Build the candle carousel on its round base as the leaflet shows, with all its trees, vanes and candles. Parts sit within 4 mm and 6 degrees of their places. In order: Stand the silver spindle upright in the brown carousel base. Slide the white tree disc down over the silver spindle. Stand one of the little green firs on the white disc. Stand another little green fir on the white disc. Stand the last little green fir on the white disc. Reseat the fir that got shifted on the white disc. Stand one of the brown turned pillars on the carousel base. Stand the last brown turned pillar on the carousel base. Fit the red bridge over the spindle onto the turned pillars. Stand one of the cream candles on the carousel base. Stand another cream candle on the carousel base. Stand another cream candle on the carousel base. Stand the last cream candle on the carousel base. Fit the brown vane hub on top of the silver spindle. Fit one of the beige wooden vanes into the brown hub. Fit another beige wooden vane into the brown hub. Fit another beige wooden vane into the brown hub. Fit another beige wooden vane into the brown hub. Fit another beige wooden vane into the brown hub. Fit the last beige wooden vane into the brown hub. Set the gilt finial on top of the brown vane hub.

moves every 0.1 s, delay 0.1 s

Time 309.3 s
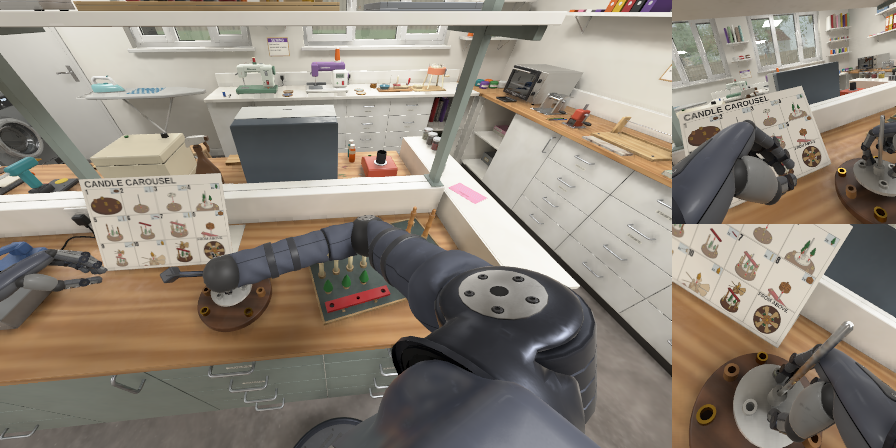C543 R426639338477597498480497598032t515523624i524570625m507570625r490540566l479539560e519593340 L367606322553578534501540408005t515463625i521443626m504443626r488443622l472440609e381582217 E459543

R516486502501490500500m500508500
R519492501502485499500
R521497501502482499500
R522498501502481499500
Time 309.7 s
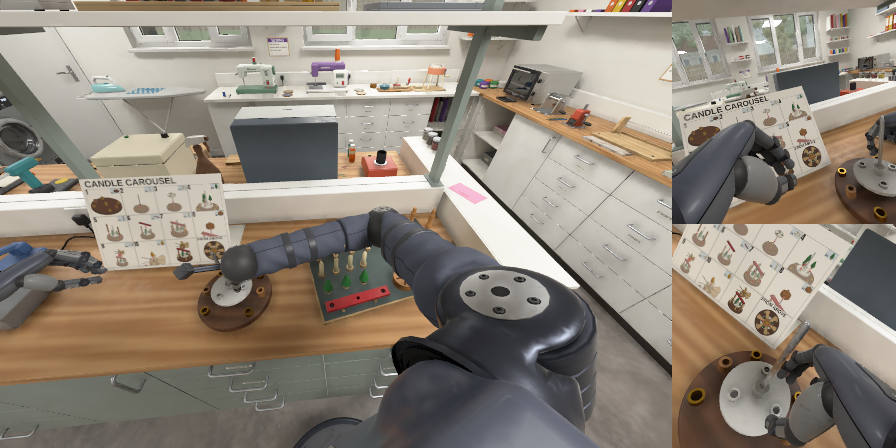C543 R433634338479598496463495593048t515516624i524578625m507579625r490540566l479539560e527589343 L367606322553578534501540409005t515463625i521443626m504443626r488443622l472440609e381582217 E459543

R522499501502481499500
R522499501502482499500
R523499501502482499500
R523499501502482499500
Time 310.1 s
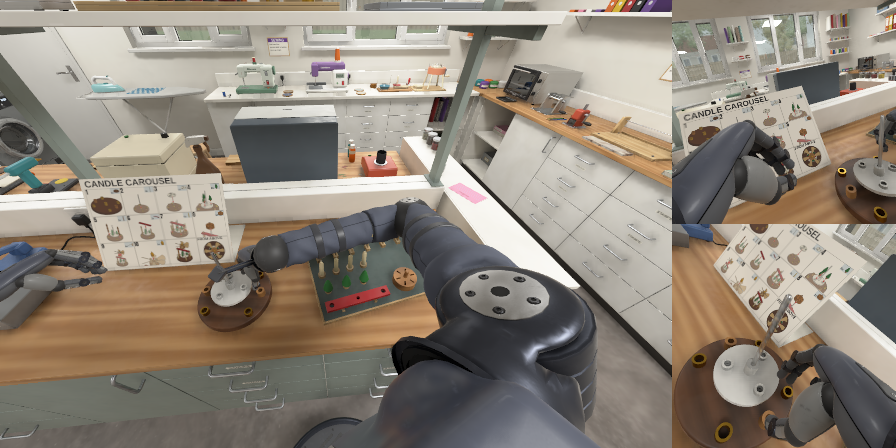C543 R442633339482598494439493579048t515515624i524578625m507579625r490540566l479539560e542585346 L367606322553577534501540409005t515463625i521443626m504443626r488443622l472440609e381582217 E459543

R522498501502482499500e531482502
R522498501501481499500
R522498502501481499500
R522499501502482499500
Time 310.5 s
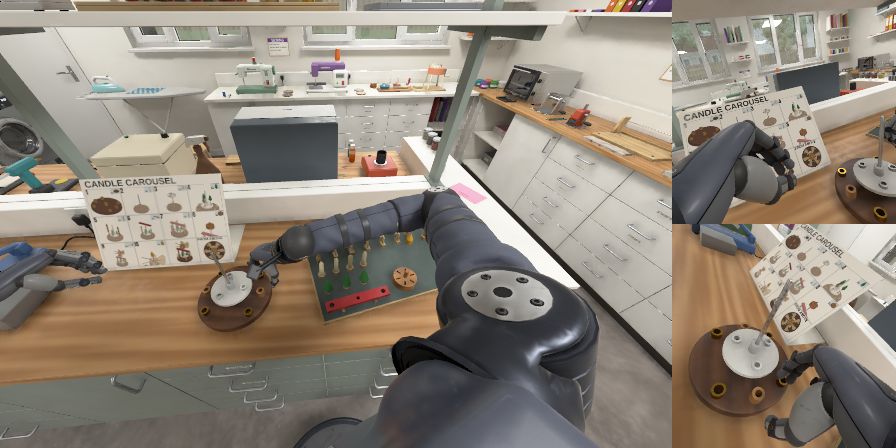C543 R452633339485599492419492559048t515515624i524578625m507579625r490540566l479539560e556578347 L367606322553578534501540409005t515463625i521443626m504443626r488443622l472440609e381582217 E459543

R522499501502482499500
R522499501502482499500
R523498502502482499500
R522498501502481499500
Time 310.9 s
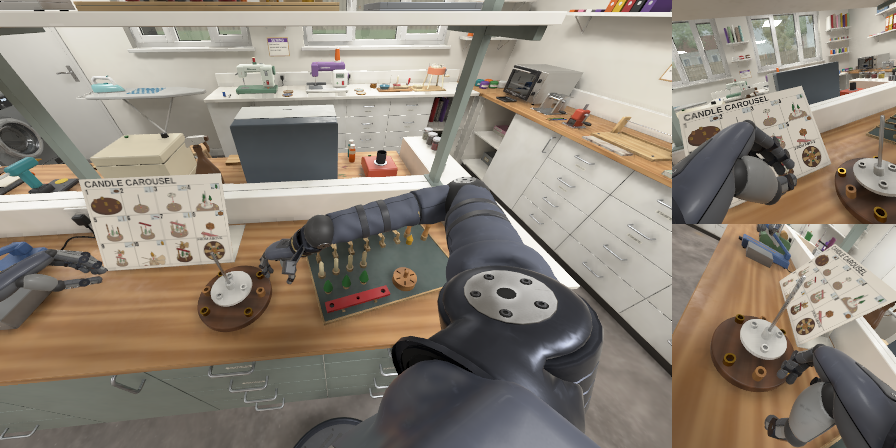C543 R462632340489599492406492534048t515515624i524578625m507579625r490540566l479539560e568571345 L367606322553578534501540409005t515463625i521443626m504443626r488443622l472440609e381582217 E459543

R522499501502481498500
R522499501503481499500
R522499501502481499500
R523499500502481498500
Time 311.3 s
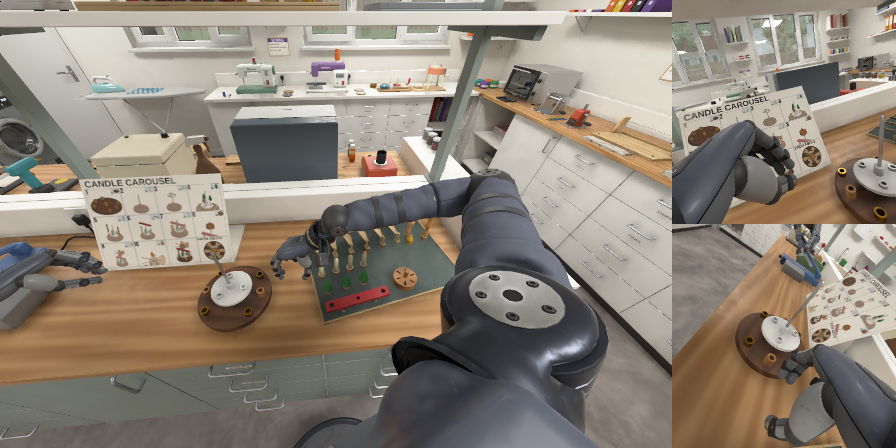C543 R472632340492600494400493507048t515515624i524578625m507579625r490540566l479539560e576565343 L367606322553578534501540408005t515463625i521443626m504443626r488443622l472440609e381582217 E459543

R522498501502481499500
R522499500502481499500
R522499500502481499500
R523499500502481499500
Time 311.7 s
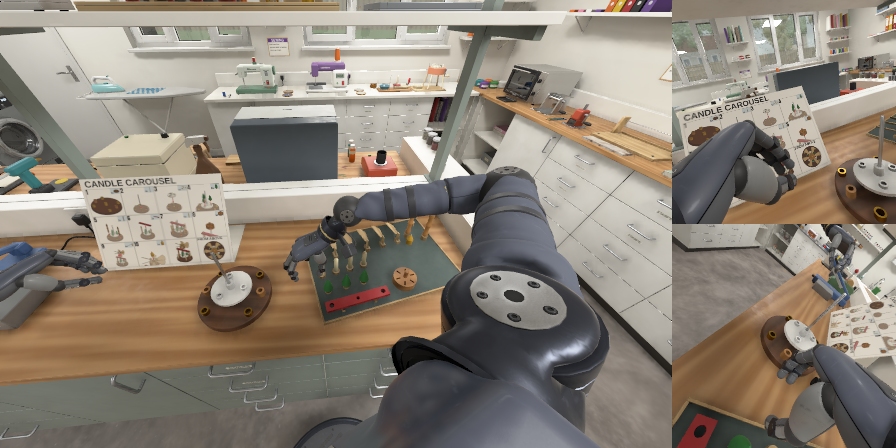C543 R482631341496600495402495479048t515515624i524578625m507579625r490540566l479539560e581563340 L367606322553578534501540408005t515463625i521443626m504443626r488443622l472440609e381582217 E459543

R522499500502481499500
R520501501503481499500
R516505501503482498500
R512509500502483498500
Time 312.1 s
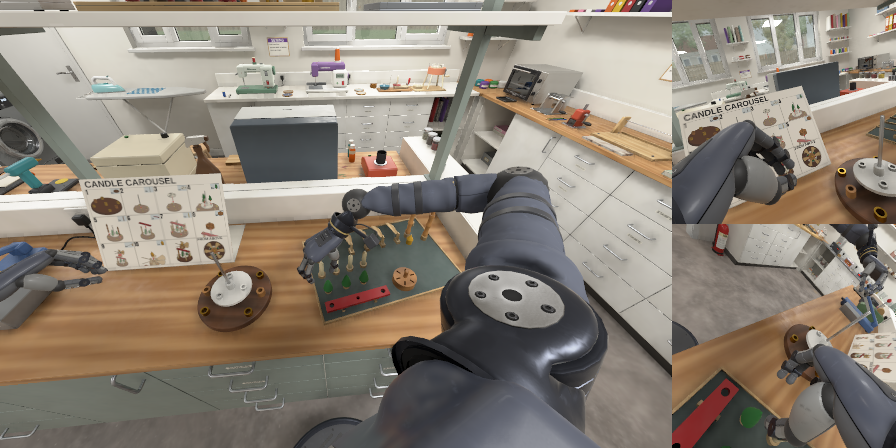C543 R491632341498600498412498453048t515515624i524578625m507579625r490540566l479539560e585562338 L367606322553578534500540409005t515463625i521443626m504443626r488443622l472440609e381582217 E459543

R507512500501487499500
R503512500501492500500
R502507500
R501502499
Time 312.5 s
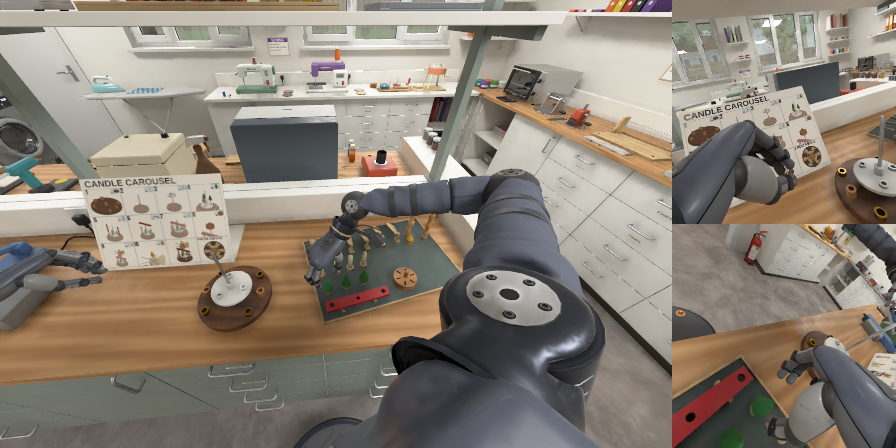C543 R494636341500600500421500439048t515515624i524578625m507579625r490540566l479539560e583563339 L367606322553578534501540408005t515463625i521443626m504443626r488443622l472440609e381582217 E459543

hold
hold
R499510501500499499500t500504500i500496500m500496500e494499504
R498521502t500505500i500495500m500495500e491504505
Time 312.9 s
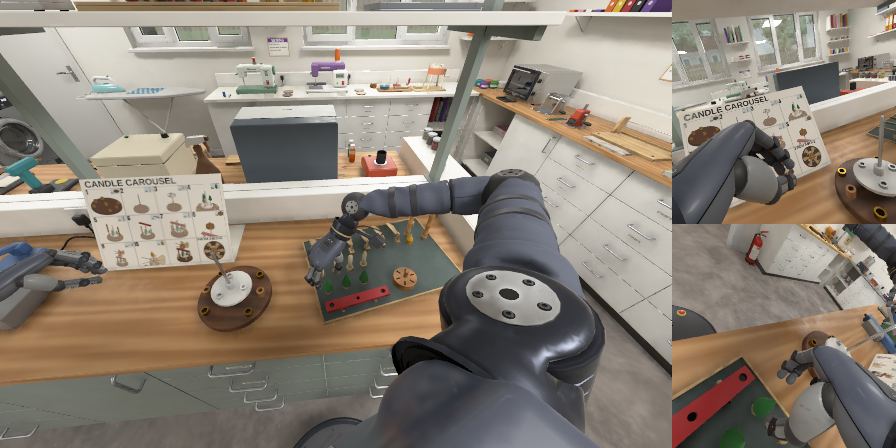C543 R494637341500600500421500439048t515515624i524578625m507579625r490540566l479539560e583563339 L367606322553578534501540409005t515463625i521443626m504443626r488443622l472440609e381582217 E459543

R498524503i500495500m500495500
R500522501t500504500i500495500m500495500
R500516500t500503500i500495500m500495500
R500510500t500503500i500495500m500495500
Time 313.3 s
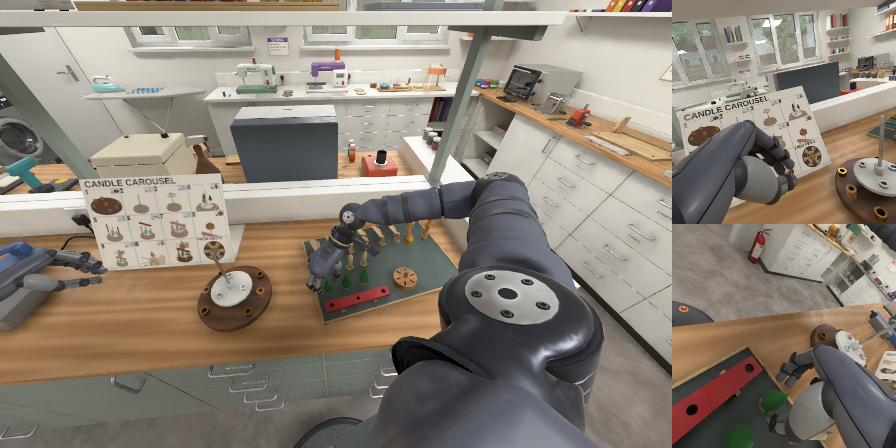C543 R493647342501600500421500438036t515521624i524572625m507572625r490540566l479539560e580566341 L367606322553578534501540408005t515463625i521443626m504443626r488443622l472440609e381582217 E459543

R500505500t500503500i500495500m500495500
Rt500503500i500495500m500495500
Rt500504500i500495500m500495500
Rt500504500i500495500m500495500
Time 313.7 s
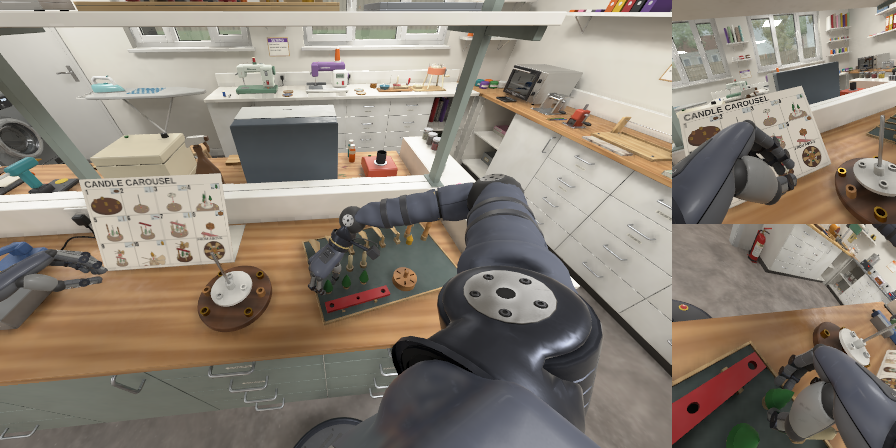C543 R493649342501600500421500438026t515524624i524565625m507566625r490540566l479539560e579567341 L367606322553578534501540408005t515463625i521443626m504443626r488443622l472440609e381582217 E459543

Rt500504500i500495500m500495500
Rt500504500i500495500m500495500
Rt500499500i499499500m500495500
Rt500501500i499498500m500499500
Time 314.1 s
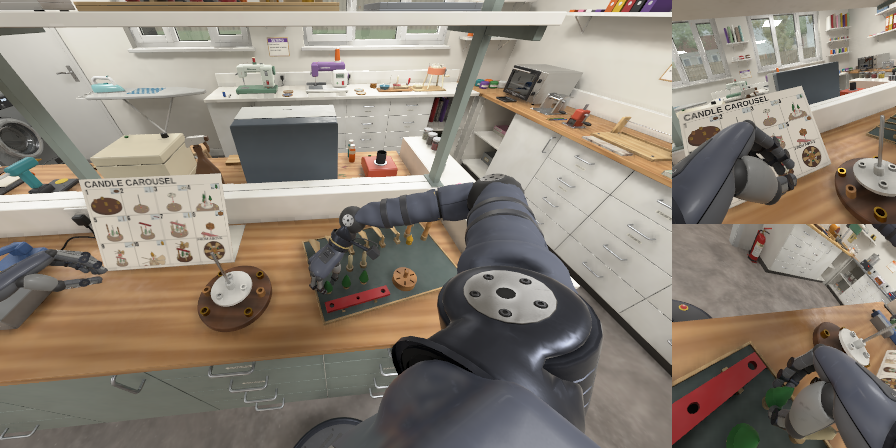C543 R493648342500600500421500438019t515526625i524561626m507560626r490540566l479539560e579567341 L367606322553578534501540408005t515463625i521443626m504443626r488443622l472440609e381582217 E459543

Rt500507499i499496499m500498499r500500499l500500499
Rt501509499r500500497l500500497
R501499500
R500496500t501508498i499495498m499496498r500500497l501500497
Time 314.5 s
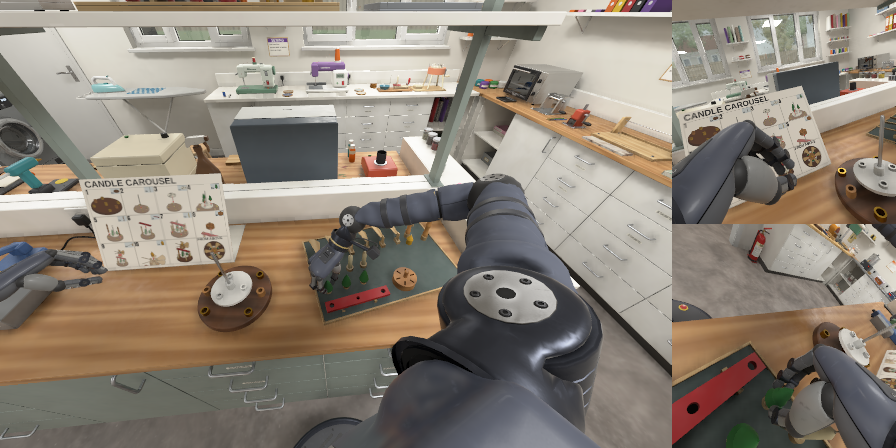C543 R493648342500600500421500438018t515527625i524560626m507560626r490540564l479539558e579567341 L367606322553578534500540408005t515463625i521443626m504443626r488443622l472440609e381582217 E459543

R500489500r500500497l501501498
R500484499l501501498
R500481499m500497499r500501497l500501498
R500481500t501507498
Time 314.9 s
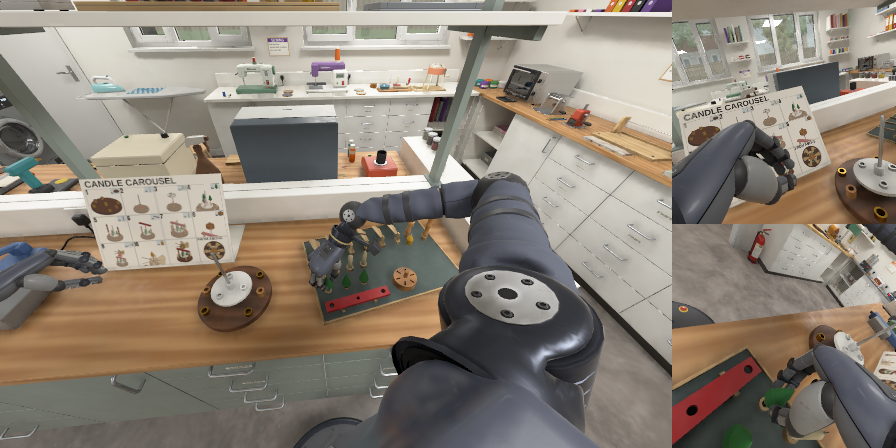C543 R493643342501600500421500438016t515528624i524560625m506559625r490540561l479540555e580566341 L367606322553578534501540408005t515463625i521443626m504443626r488443622l472440609e381582217 E459543

R500487500t501508498l500501498
Rr500501498
Ri499495499
Rt500508498
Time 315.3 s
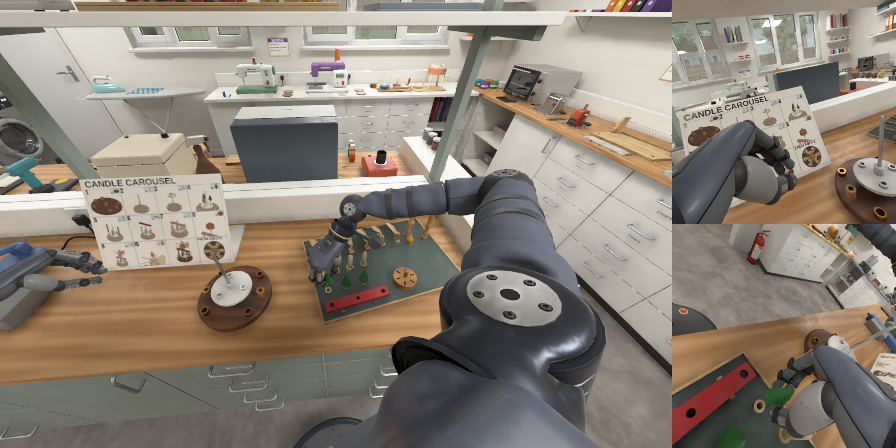C543 R493639342501600500421501438016t515528624i524560625m506559625r490541558l479541553e582564340 L367606322553578534501540408005t515463625i521443626m504443626r488443622l472440609e381582217 E459543

R498500501r499501499l500500499
R488496503m500497499
R476493506500500501500
R463492510t501509498i499494498r500501499l500501499e469504515
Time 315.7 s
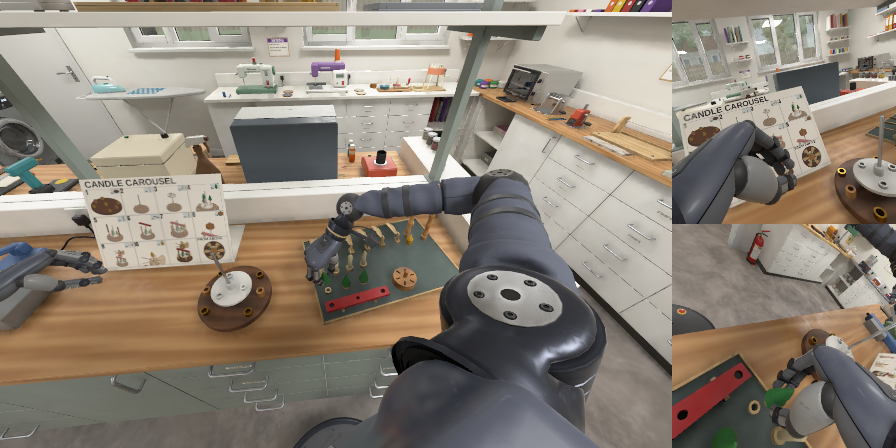C543 R490638343500600500421500438016t514528624i524560626m506559625r490542557l478541552e580565341 L367606322553578534500540409005t515463625i521443626m504443626r488443622l472440609e381582218 E459543

R454492513500499501500
R450492514500499501500r500501499
R450493513500500502500
R450492513
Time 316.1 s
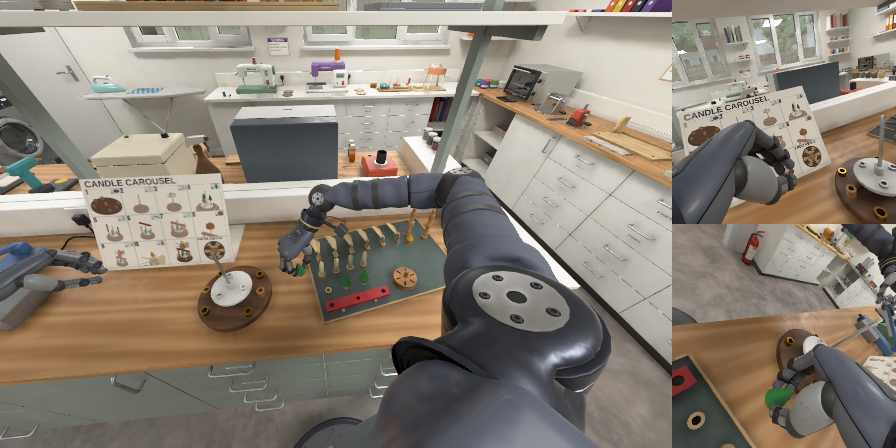C543 R470635348499600499422499438015t514528624i524559626m506559625r490543556l478542551e564567347 L367606322553578534501540408005t515463625i521443626m504443626r488443622l472440609e381582217 E459543

R450492513500499502500e453502508
R450492513
R450492514
R450493514501500502500
